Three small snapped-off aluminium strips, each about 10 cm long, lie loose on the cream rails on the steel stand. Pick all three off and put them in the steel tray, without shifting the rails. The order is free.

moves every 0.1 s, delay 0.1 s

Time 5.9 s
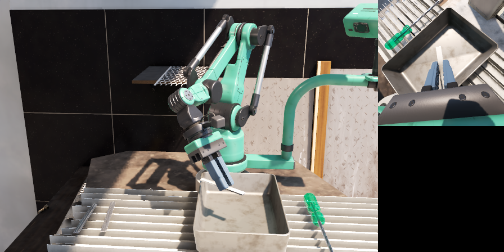C517 R523583421548580464440500420008

R512528500
R505525500
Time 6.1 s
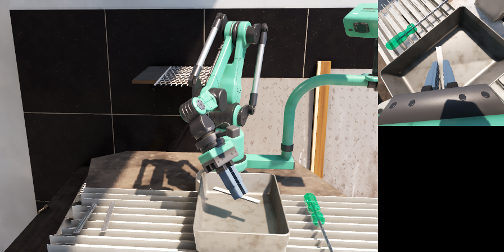C517 R527589421549580465442500418008

R501518500
R500512500500500501514
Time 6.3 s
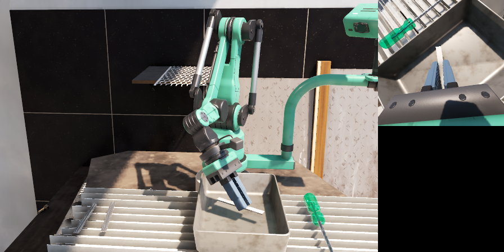C517 R528594421549580465442500419008

R500507500
hold
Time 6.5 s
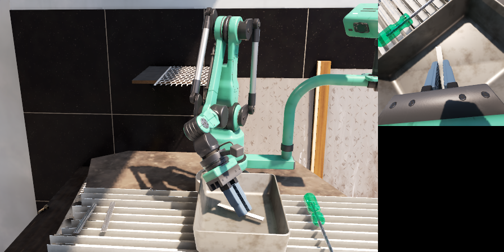C517 R528596421549580465442500419008

hold
hold
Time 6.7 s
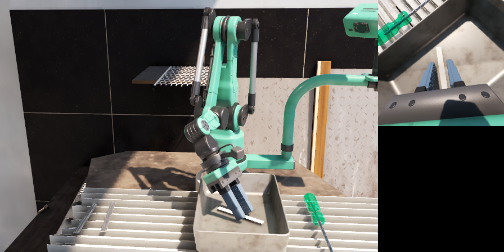C517 R528597421549580465442500419022

hold
R499488500
R496476500
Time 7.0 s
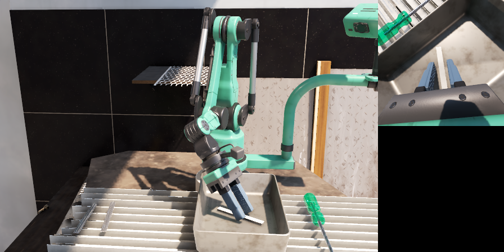C517 R528596421549580465442500419022

R487468502500503500500
R476465503500507500509
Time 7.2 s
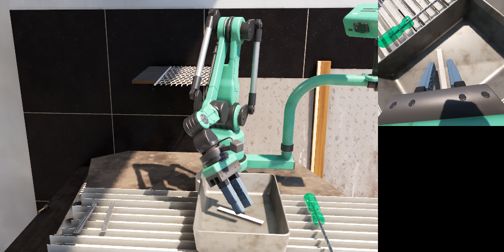C517 R527590421549580465442500419022

R465471504499512499500
R457481505499516499500
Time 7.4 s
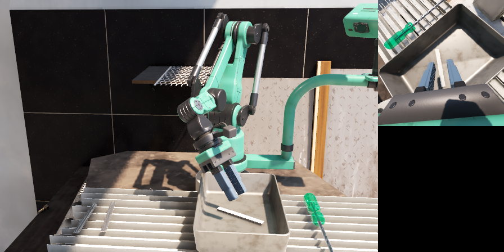C517 R521583422547580462437500422022

R455490505499518500500
R456495504500519500500
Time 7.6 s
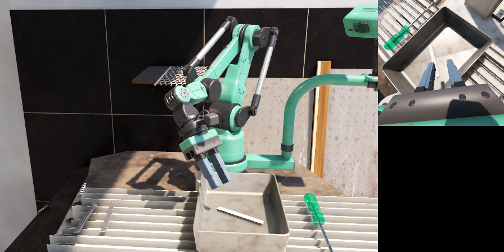C517 R512580423542579456428500431022

R456498504500520500500
R457500504500520500500
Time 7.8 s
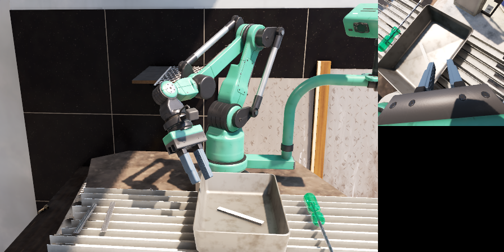C517 R503579424536579451419500441022

R458502504499519500500
R459503505499519500500
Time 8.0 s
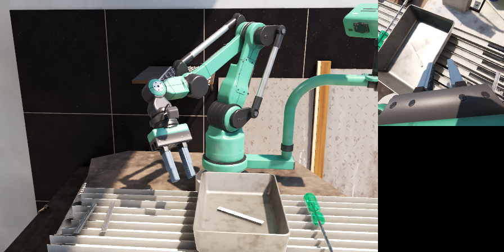C517 R494579425529579446412500453031

R458506505500520500500
R457508505500519500500
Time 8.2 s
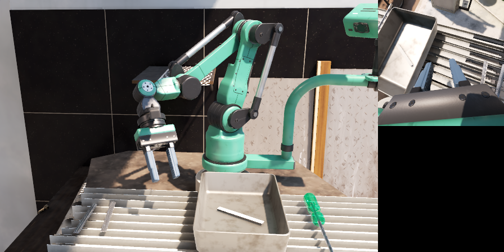C517 R486580426521578442406500466031

R454511505499518500500
R453513506499518500500
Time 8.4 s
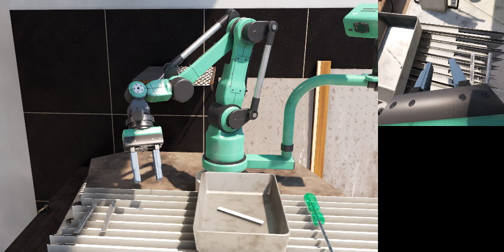C517 R476581427513578439402500478031

R459513506500513500500
R468512505501507500500
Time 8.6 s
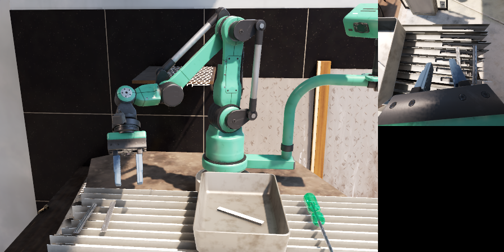C517 R467584428506578438400500491031

R481508503500503501500
R493503501500501501500
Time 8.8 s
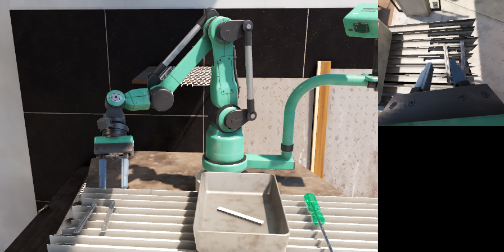C517 R461587429504578438400501494031

hold
hold
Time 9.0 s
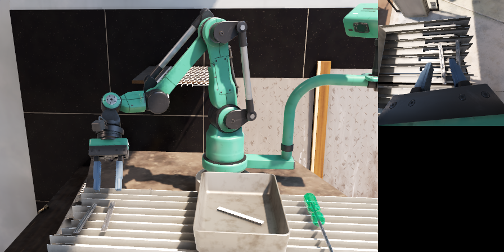C517 R460587429503578438400500495031

R501508497500501500500
R501517494
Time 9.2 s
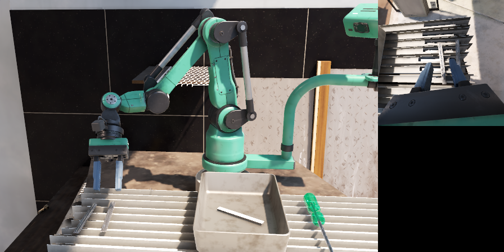C517 R460588429503578438400500495031

R501520492500502500500
R500517493
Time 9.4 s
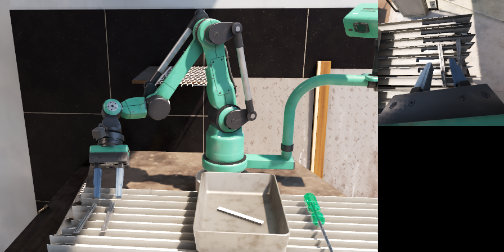C517 R460592427502578438400500497031

R500514494500501500500
R500512495
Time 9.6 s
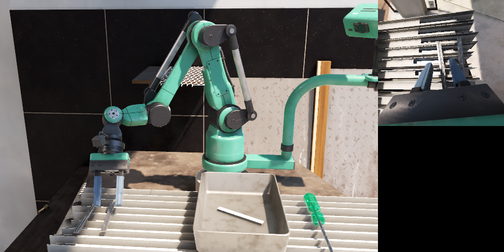C517 R460595426501578437400500497031

R501509496
R500506497
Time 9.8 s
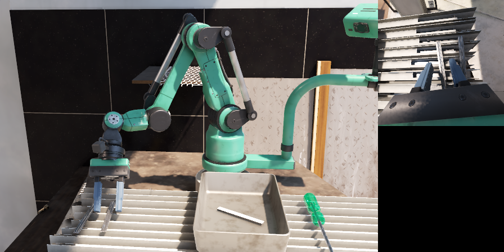C517 R460597425502578437400500497031

R500503498
hold
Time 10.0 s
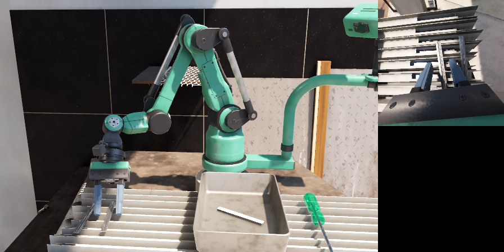C517 R460598425501578438400500497031

hold
R500500500500500500469
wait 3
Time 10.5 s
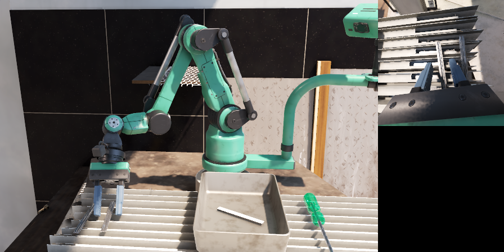C517 R460598425501578438400500497031

hold
hold
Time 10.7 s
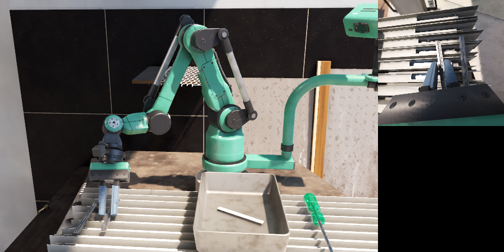C517 R460598425501578438400500497009

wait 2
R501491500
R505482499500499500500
